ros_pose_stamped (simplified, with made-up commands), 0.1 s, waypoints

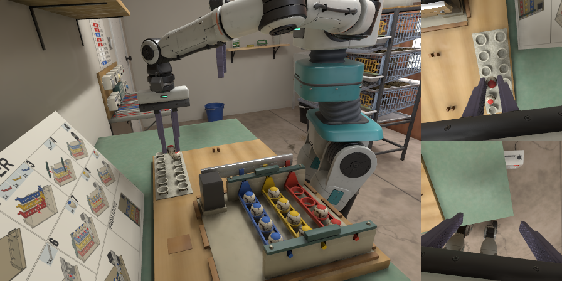R 430 -95 247, 0 0 -100, 0 -100 0, 128. L 543 369 110, 1 0 -100, 94 35 1, 25. Base. Camera 323 987 396, 15 -91 -39, -99 -13 -7
right_pose: {position: {x: 0.4302, y: -0.0950, z: 0.2466}, orientation: {x: -1.000, y: 0.000, z: 0.000, w: 0.000}}
right_gripper: {position: 0.1280}
left_pose: {position: {x: 0.5433, y: 0.3690, z: 0.1102}, orientation: {x: 0.571, y: 0.821, z: 0.003, w: 0.002}}
left_gripper: {position: 0.0250}
base: {forward: 0.0000, left: 0.0000, turn_left: 0.000}

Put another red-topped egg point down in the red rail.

right_pose: {position: {x: 0.4295, y: -0.0958, z: 0.2468}, orientation: {x: -1.000, y: 0.000, z: 0.000, w: 0.000}}
left_pose: {position: {x: 0.4958, y: 0.3897, z: 0.1232}, orientation: {x: 0.572, y: 0.820, z: 0.000, w: 0.002}}
left_gripper: {position: 0.0228}
